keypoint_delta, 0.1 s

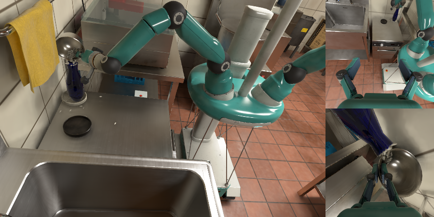R -279 473 812, -68 31 67, -68 -61 -41, 7. L 634 286 473, -84 54 7, 4 -8 100, 96. Camera 710, 12 66 74, 98 -17 0

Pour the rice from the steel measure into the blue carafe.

R500500500495495497505504503 L500500500
